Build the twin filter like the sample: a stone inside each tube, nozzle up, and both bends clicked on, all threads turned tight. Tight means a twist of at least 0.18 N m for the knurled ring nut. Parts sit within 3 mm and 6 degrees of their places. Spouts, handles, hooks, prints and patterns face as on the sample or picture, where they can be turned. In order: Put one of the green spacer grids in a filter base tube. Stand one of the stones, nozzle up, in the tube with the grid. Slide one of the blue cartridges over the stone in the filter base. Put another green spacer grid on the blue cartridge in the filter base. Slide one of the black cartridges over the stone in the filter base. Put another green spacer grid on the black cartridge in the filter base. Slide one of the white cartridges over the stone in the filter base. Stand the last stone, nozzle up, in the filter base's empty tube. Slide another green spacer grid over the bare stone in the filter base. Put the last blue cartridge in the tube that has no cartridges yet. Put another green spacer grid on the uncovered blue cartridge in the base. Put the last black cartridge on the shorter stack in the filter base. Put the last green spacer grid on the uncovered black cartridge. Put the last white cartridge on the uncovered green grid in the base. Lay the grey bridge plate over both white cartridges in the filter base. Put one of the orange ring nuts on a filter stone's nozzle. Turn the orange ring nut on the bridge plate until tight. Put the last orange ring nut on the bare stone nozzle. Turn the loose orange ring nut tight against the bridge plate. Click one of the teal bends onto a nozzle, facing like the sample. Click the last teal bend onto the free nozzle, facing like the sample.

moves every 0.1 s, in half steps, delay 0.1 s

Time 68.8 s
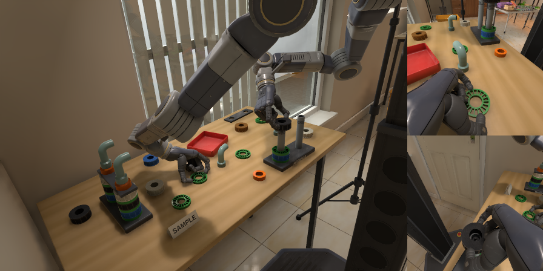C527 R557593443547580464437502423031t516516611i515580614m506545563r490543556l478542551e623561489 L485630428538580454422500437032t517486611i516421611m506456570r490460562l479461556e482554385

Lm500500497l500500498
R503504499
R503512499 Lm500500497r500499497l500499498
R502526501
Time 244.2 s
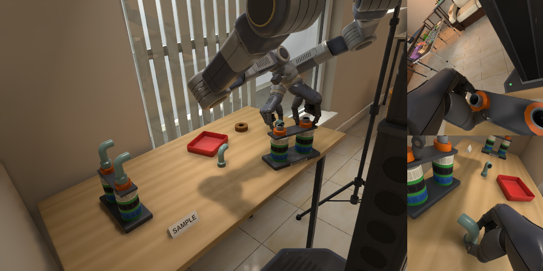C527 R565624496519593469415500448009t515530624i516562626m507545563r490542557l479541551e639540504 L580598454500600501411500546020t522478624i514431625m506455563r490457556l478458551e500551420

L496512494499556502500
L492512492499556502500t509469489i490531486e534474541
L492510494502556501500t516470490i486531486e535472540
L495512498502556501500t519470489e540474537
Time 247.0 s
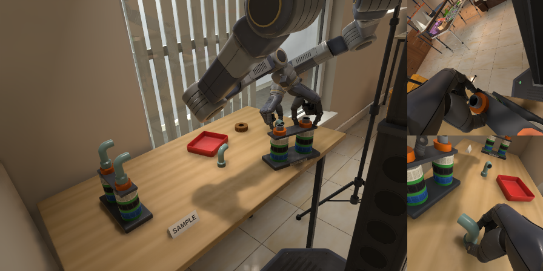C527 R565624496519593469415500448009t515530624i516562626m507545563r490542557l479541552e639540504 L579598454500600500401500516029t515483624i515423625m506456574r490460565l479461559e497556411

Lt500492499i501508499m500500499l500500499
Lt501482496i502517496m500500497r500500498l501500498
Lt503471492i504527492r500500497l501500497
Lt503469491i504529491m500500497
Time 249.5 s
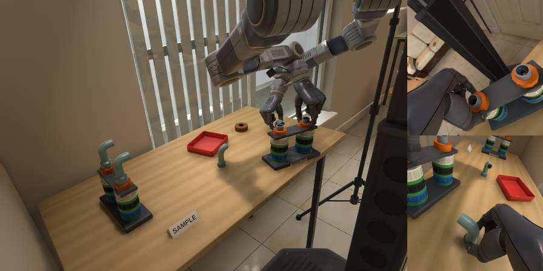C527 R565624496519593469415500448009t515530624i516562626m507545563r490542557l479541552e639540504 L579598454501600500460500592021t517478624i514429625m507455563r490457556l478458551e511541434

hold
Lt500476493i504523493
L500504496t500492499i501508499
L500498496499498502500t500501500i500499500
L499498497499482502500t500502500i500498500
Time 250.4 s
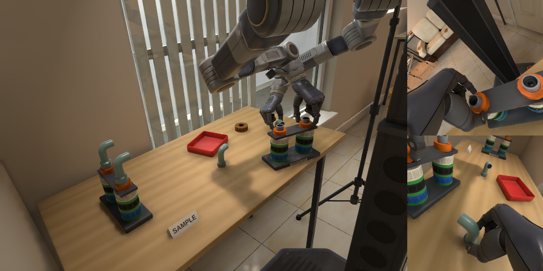C527 R565624496519593469415500448009t515530624i516562626m507545563r490542557l479541552e639540504 L579598453500600500436500577027t517482624i514425625m507455563r490457556l478458551e506546429

L499500497500416500500t499502500m500501504r500502504l500501503
L502498496500432500500t499501500i501499500m500501506
L502498496500452500500r500502507l501502506e482520457
L501500498500474500500t499500500m500500506r500500504
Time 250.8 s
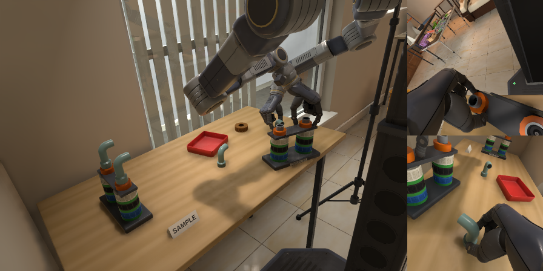C527 R565624496519593469415500448009t515530624i516562626m507545563r490542557l479541552e639540504 L579598453500600500404500527029t516484624i514424625m507456566r490458559l478459553e497554415

Lm500500506r500500504l500500503
Ll500500502
Lt499496500i500503500r500501503l500500503
Lt500493500i500507500
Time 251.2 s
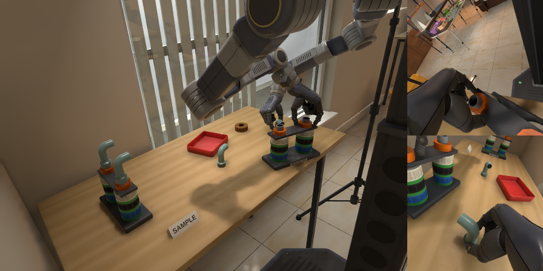C527 R565624496519593469415500448009t515530624i516562626m507545563r490542557l479541551e639540504 L579598453500600500401500516029t516484624i515423625m507456573r490459564l478460557e496555412

Lt500492499r500501501l500500501
Lt501481496i502516497m500500497r500500498l500500498
Lt503471492i504526492r500500497l501500497
Rt502508499 Lt503469490i504528490m500500497r500500497
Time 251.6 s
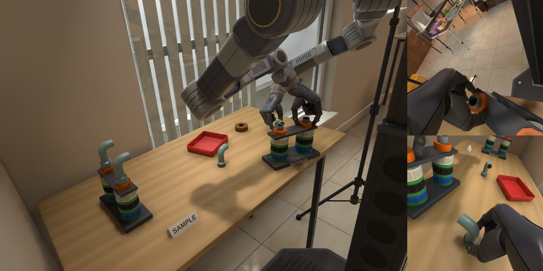C527 R565624496519593469415500448009t515530624i516562626m507545563r490542557l479541551e639540504 L579598453500600500401500516022t515480624i515428625m507456572r490460564l478461558e496555412

Lt503470491i503527491m500500497r500500497l501499497
L502504496t501479495i501519495m500500497r500500497
L502508496t501484497i501514497m500500497l500500498
L501510498t502480495i502517496m500500497r500500497l500500498
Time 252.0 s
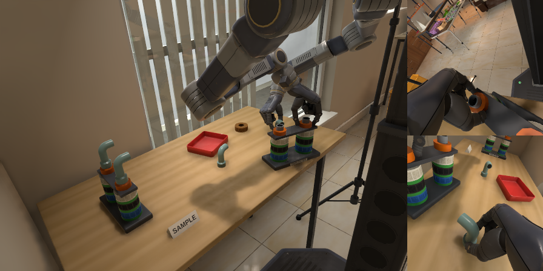C527 R565624496519593469415500448009t516529625i516562626m507545563r490542557l479541551e639540504 L579598453500600500401500516022t515479624i516429625m507456569r490460561l479460555e496555412

L501514498t502476494i502520495m500500497l500500498
Lt503473493i503524493m500500497r500499497l500499498
Lt503470491i504526492m500500497l500499498
Lt503467490i505529490m500499498
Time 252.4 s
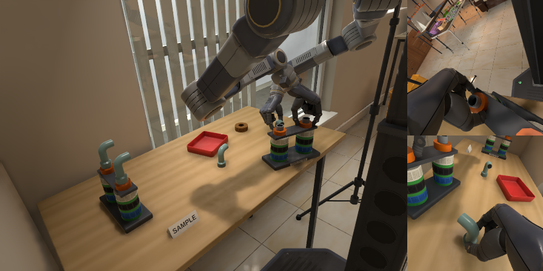C527 R565624496519593469415500448009t516530625i516562626m507545563r490542557l479541551e639540504 L579598453500600500401500516022t515479624i515429625m507456565r490460558l479460553e496555412

Li504529490m500499498r499499499
L500512496500504500500l500499499
L500512496500524500500r499499499
L500512496499544502500
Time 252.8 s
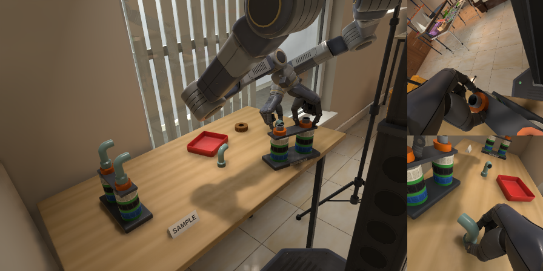C527 R565624496519593469415500448009t516530625i516562626m507545563r490542557l479541552e639540504 L579598454501600500402501519022t515479624i518429625m507455562r490458556l478458551e496555412

L500512496499552502500
Rt500508498 L501512498500556500500
L499512497500556500500e527472547
L500512496500556500500e530472546
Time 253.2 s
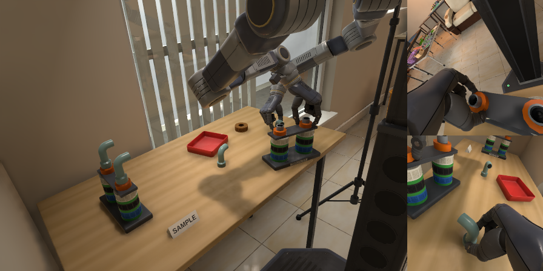C527 R565624496519593469415500448009t516530625i516562626m507545563r490542557l479541552e639540504 L579598454500600500417500556021t516479624i518429625m507455562r490458556l478458551e500550421

L500512496500556500500e536476542
L499512497500556500500e539478539
L499512497499556502500
L497512497501556503500
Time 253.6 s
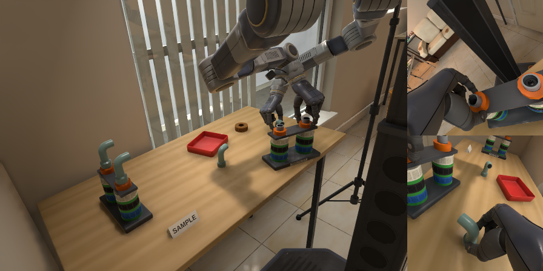C527 R565624496519593469415500448009t516530625i516562626m507545563r490542557l479541551e639540504 L579599454501600500447501585021t517478624i517429625m507455562r490458556l478458551e507544431

L497512497502556501500
L497512497500552500500
L497512497499532502500
L497512497499512502500
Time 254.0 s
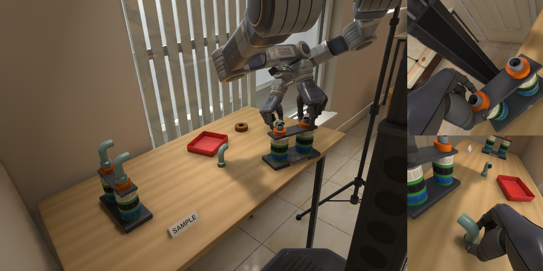C527 R566624496519593469415500448009t516530625i516562626m507545563r490542557l479541551e639540504 L580598454501600500482500598020t521478624i516429625m507455562r490458556l478458551e516540437

hold
Lt495469490r500499500
L495510496502502501500t496477493i502522493
L495502496t499492499i501508499
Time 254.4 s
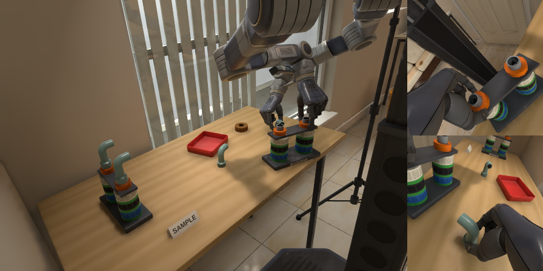C527 R565624496519593469415500448009t516530625i516562626m507545563r490542557l479541551e639540504 L580598454501600500483500599020t521477624i516429625m507455562r490458556l478458551e518539438

L497496497500500500500t500501500i500499500r500501500
L497496497500484500500t501502500i501498500e489498500
L497498497500466500500t501503500i501497500
L499498497500444500500i501497500
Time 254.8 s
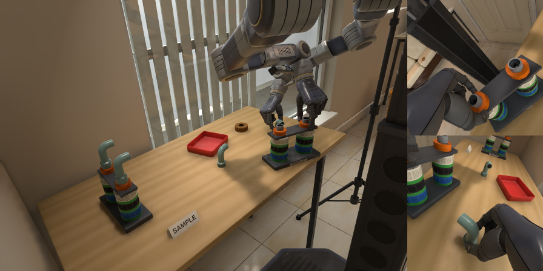C527 R565624496519593469415500448009t516530625i516562626m507545563r490542557l479541552e639540504 L579598453500600500475500597025t521480624i516426625m507455562r490458556l478458551e516539438

L499498497500426500500t500502500i500498500
L500500496500418500500t500501500e441534445
L500500496500418500500t497502500i499500500m500501504r500501502l500501503
L500500496500418500500t496502500m500502507r500501506
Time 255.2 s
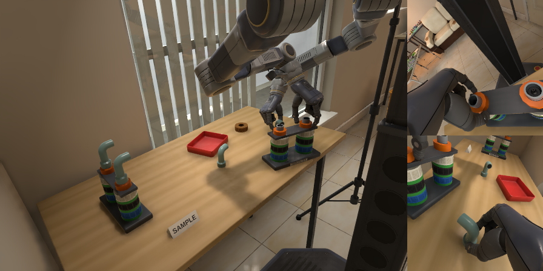C527 R565624496519593469415500448009t516530625i516562626m507545563r490542557l479541551e639540504 L579598453500600500427500569027t521482624i516424625m507455562r490459556l478458551e505545429

L501500498500420500500t495501500i499499500m500502508r500501505l501502506
Rt499508497i501492498 L501498498500436500500m500500507l500501503e471526446
L502498496500456500500t498500500m500499505r500500502l500500503
L499500497500478500500t499500500r500500502l500500502
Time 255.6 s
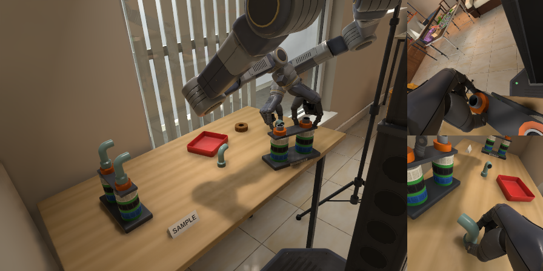C527 R565624496519593469415500448008t515530624i516562626m507545563r490542557l479541552e639540504 L579598453500600500402500522028t516484624i515424625m507457572r490460561l478460556e496553415

Lt499500500r500500502
L499500497502500501500r500500502
Lt499496500i500503500r500500503l501501502
Lt500495500i500509500
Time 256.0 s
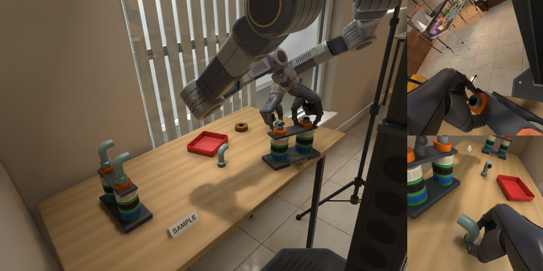C527 R565624496519593469415500448008t514530624i516562626m507545563r490542557l479541551e639540504 L579598453500600500401500516029t515484624i515423625m507456574r490460564l478460558e495554412

Lt500495500
Rt502508498 Lt500496500i500504500
Lt500495499i501504499
Lt501482496i502516496m500500498r500500498l500500498
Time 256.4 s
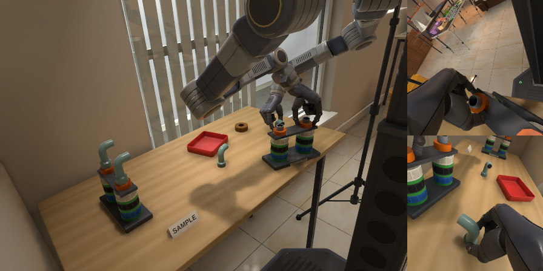C527 R565624496519593469415500448008t514530624i516562626m507545563r490542557l479541551e639540504 L579598453500600500401500516023t515480624i515428625m507456574r490460566l479461560e495554412

Lt502471491i504528491m500500497r500500497
Lt503469490i505531489l501500497
Lt502468490i505532489m500500497r500500497
L502504496m500500497r500500497l501499497
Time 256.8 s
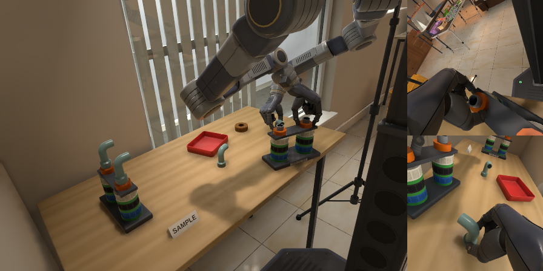C527 R565624496519593469415500448008t515530624i516562626m507545563r490542557l479541551e639540504 L579598453500600500401500516020t516478624i516429625m507456571r490460564l479461558e495554412

L501508494i501532488m500500497
L498512495t501468489m500500497r500500497l500500498
L499514497m500500497l500500498
Lm500500497r500499497l500500498
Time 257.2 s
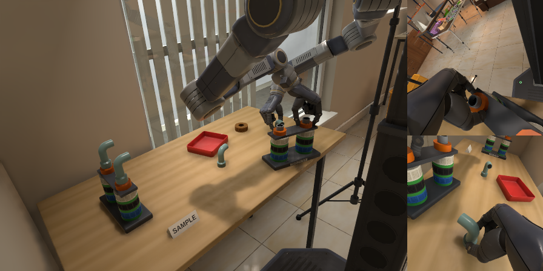C527 R565624496519593469415500448008t515530624i516562626m507545563r490542557l479541552e639540504 L579598453500600501401500515020t515478624i514430625m507456567r490460560l479460555e495555411

hold
Lm500499497r500499498l500499498
hold
L499514497499504502500
L499514497499524502500r500499499l500499499
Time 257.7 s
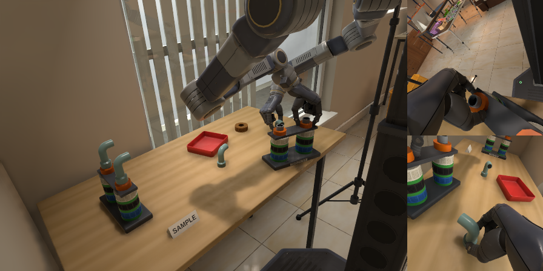C527 R565624496519593469415500448008t515530624i516562626m507545563r490542557l479541551e639540504 L579598453500600500401500516020t516478624i515430625m507455563r490459557l478459552e495555412

L499514497500544500500
L499514497500554500500
L500512496499554502500t496469490r499498499
L498512495499542502500t497469490
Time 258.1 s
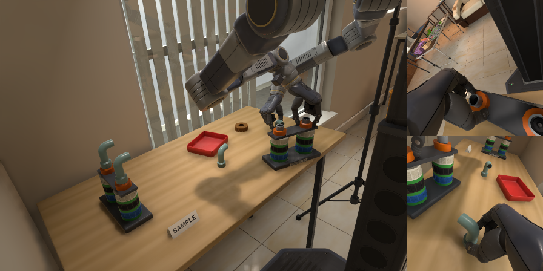C527 R565624496519593469415500448008t515530624i516562626m507545563r490542557l479541551e639540504 L579598454500600501411500545020t523477624i514430625m507455563r490458556l478458551e498551419

L496512494500530500500e514486524
L496512494500524500500
L497512492499522502500t492469490
L499500497500496500500
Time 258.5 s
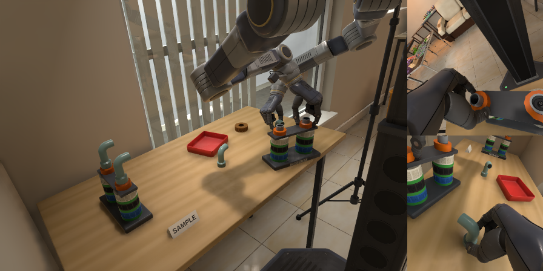C527 R566624496519593469415500448008t515530624i516562626m507545563r490542557l479541551e639540504 L580598454501600500422500562019t527477624i514430625m507455563r490457556l478458551e502548425

Lt489469490
hold
hold
hold
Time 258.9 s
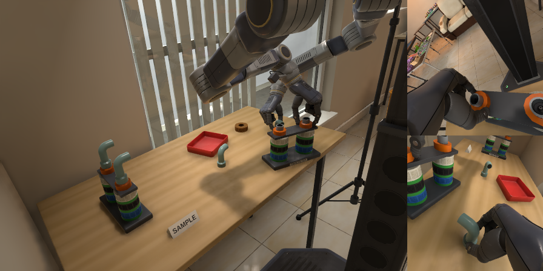C527 R565624496519593469415500448008t515530624i516562626m507545563r490542557l479541551e639540504 L580598454501600501419500558019t525477624i514429625m507455563r490457556l478458551e501548424

hold
hold
hold
hold
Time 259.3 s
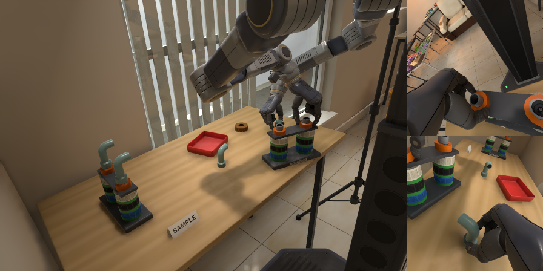C527 R565624496519593469415500448008t515530624i516562626m507545563r490542557l479541552e639540504 L580598454501600500419500559019t524477624i514429625m507455563r490457556l478458551e501548424

hold
hold
L499508497
L499514497500506500500
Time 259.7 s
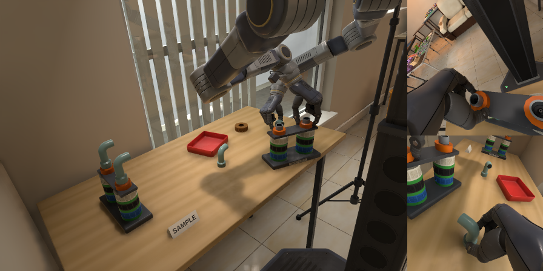C527 R565624496519593469415500448008t515530624i516562626m507545563r490542557l479541551e639540504 L580598454501600500419500559019t524477624i514429625m507455563r490457556l478458551e501548424

L498514499500524500500t491469489
L498514499502542501500
L499514497502550501500
L499514497500552500500t488471490e536476538
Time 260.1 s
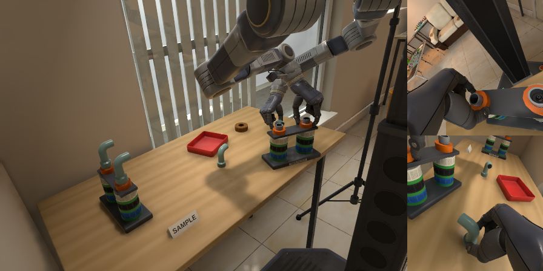C527 R565624496519593469415500448008t515530624i516562626m507545563r490542557l479541551e639540504 L580598454501600501432500573019t525476624i514429625m507455563r490457556l478458551e504546427

L498514499500552500500t494470490
L498514499502550501500
L496512498501532503500
hold
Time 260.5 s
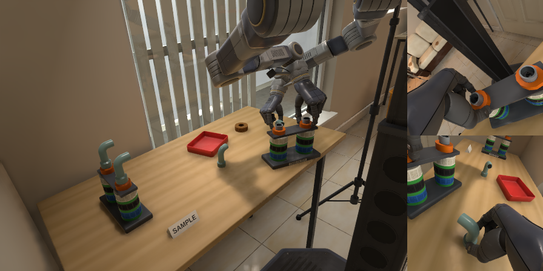C527 R566624496519593469415500448008t515530624i516562626m507545563r490542557l479541552e639540504 L580598454502600500460501592018t530475623i514429625m507455563r490457556l478458551e511542435

hold
hold
hold
L495504498t494485497i503517496
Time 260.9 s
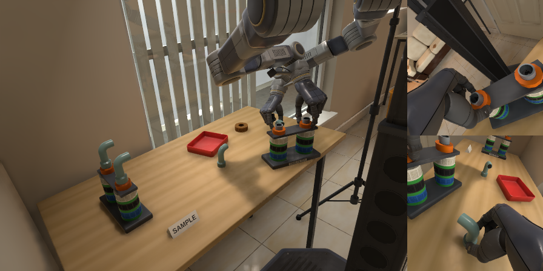C527 R565624496519593469415500448008t515530624i516562626m507545563r490542557l479541551e639540504 L580598454502600500462501592018t529475623i514429625m507455563r490457556l478458551e513541435

L495498498502502501500t501500500i500501500
L495498498500486500500t501501500i500499500
L495498496499464502500t501503500i500498500
L496500494501438503500t500504500i500497500e453522462
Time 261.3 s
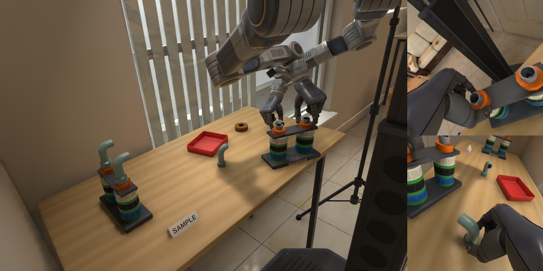C527 R565624496519593469415500448008t515530624i516562626m507545563r490542557l479541551e639540504 L580598454501600500454501589021t530476623i514426625m507455563r490457556l478458551e511542434

L499500493502420501500t496506501i500496500m500501503r500501502l500501501
L501498494500414500500t491506501i501497500m500501506r501504504l501503503
L501498494500416500500t489504501i501499500r500501505l500501504e455538430
L501500494500430500500t491502500m499500506r500501503l500501503
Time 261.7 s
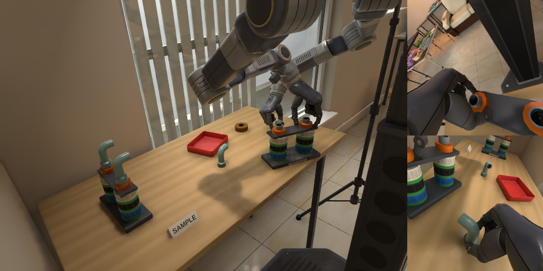C527 R565624496519593469415500448008t515530624i516562626m507545563r490542557l479541551e639540504 L579598453500600500412500547028t524482624i514422625m507456567r490459558l478460553e500549423

L502498496500450500500t494501500m499500506r500499505l500499504
L502498496500474500500t496501500l501501504
L499500497l501501504
Lm500500501r500500502
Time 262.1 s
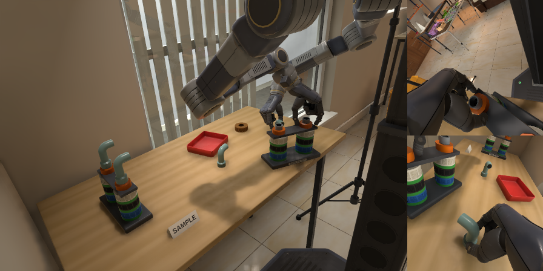C527 R565624496519593469415500448008t515530624i516562626m507545563r490542557l479541551e639540504 L580598453500600500401500517029t516484624i515422625m506456573r490459564l478461558e495554413

Lt499496500i500504500r500501502
L499500497500500500500t499493500i500508500
Lt500491499i501508499r500501500
Lt501481496i502517496m500500497r500500497l500499498
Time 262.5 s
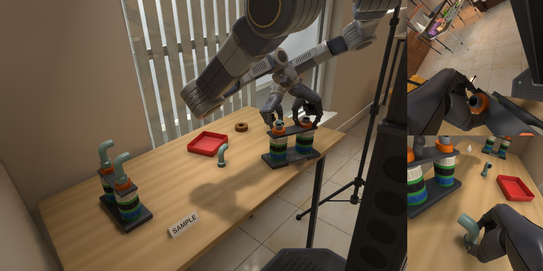C527 R565624496519593469415500448008t515530624i516562626m507545563r490542557l479541551e639540504 L579598453500600500401500517025t515481625i515427625m506456574r490460566l479461559e495554412

Lt503471491i504526491l501500497
Lt503469490i504528490m500500497r500500497l501499497
Lt502467489i504530489m500500497r500500497l501499497
L502502496i503530490m500500497
L502508496m500500497r500500497l500500498
L502512496m500500497r500500497l500500498
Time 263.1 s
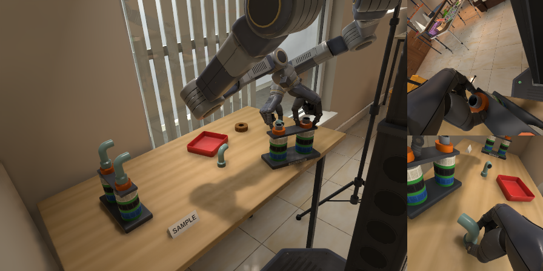C527 R565624496519593469415500448008t515530624i516562626m507545563r490542557l479541551e639540504 L579598453500600500401500517021t516479624i515429625m506456569r490460561l479460555e495554412

L502512496
L502512496m500500497r500499497l500499498
hold
hold
L502512496499524502500m500499498r499499499l500499499
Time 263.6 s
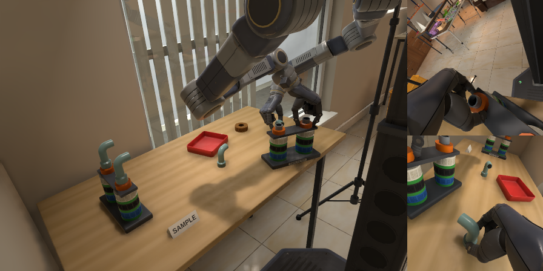C527 R565624496519593469415500448008t515530624i516562626m507545563r490542557l479541551e639540504 L579598453500600501401500517021t516479624i514430624m506456564r491459557l479459552e496554412

L502512496500546500500
L500512496498554499500e521474546
L500512496499554502500t496467489r500499499e524472550
L502512496500556500500
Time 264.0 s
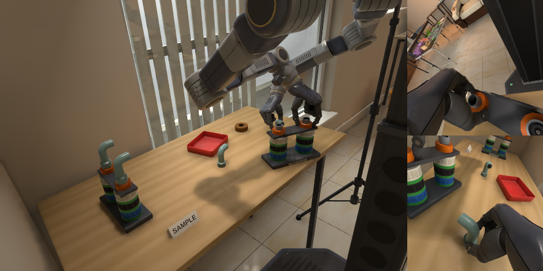C527 R565624496519593469415500448008t515530624i516562626m507545563r490542557l479541551e639540504 L579599453500600500411500546021t521478624i514430625m506455563r490458556l478458551e498550419

L500512496500556500500
Rt502507498i501491497 L500512496499556502500t490469490r500499500
L499512493499554502500
L498512495502542501500t485471490i505529490
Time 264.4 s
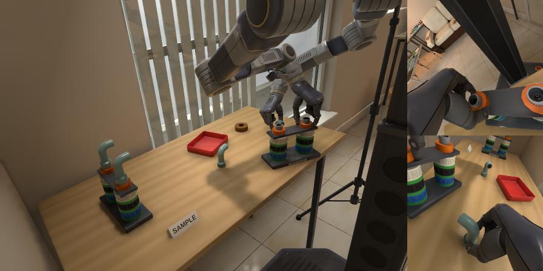C527 R565624496519593469415500448009t516529624i515561625m507545563r490542557l479541551e639540504 L580599453500600500436500577018t527476623i514430624m506455563r490457556l478458551e505545429

L499500497500498500500
Lt481472490i506529489
hold
Lt483472490i506531489
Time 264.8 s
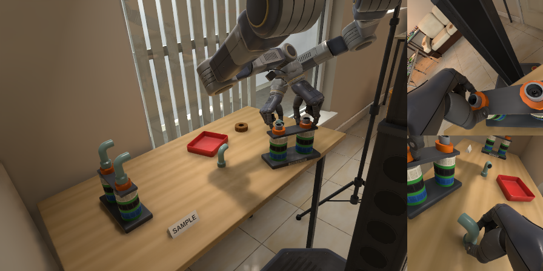C527 R565624496519593469415500448009t516529624i515561625m507545563r490542557l479541551e639540504 L579598453501600500437501578018t525475624i517429625m506455563r490457556l478458551e506545430

Rt500509498i501493498 L501500498t483472490i501530489
Li496526490
Lt506471489i493520491
Lt511485495i498505499
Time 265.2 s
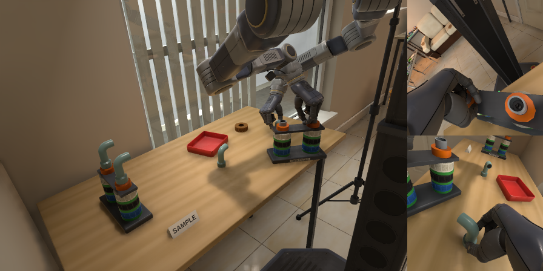C527 R565624496519593469415500448007t516531624i516560625m507545563r490542557l479541551e639540504 L579599454500600500438500578000t507457618i520455616m506455563r490457556l478458551e506545430

Lt505520507i495477509m500501508r500502507l501502506
Lt504520507i496477509
Rt500507499i501491498 Lt505518506
Lt503507501i496481505
